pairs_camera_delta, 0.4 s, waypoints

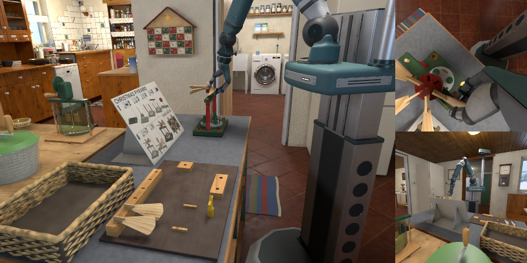R 73 -212 1302, -68 58 44, 70 70 16, 15, tips 15 32 124, 22 62 125, 4 62 125. Base. Camera 479, -3 -94 -34

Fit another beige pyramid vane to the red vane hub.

position x=-35 y=-9 z=-4 rotation rx=-0.1 ry=-2.7 rz=-1.0 grip=-1 thumb thumb_x=+0 thumb_y=+0 thumb_z=+0 index index_x=+0 index_y=+0 index_z=+0 middle middle_x=+0 middle_y=+0 middle_z=+0 | base forward=+0 left=+0 turn_left=+0.0
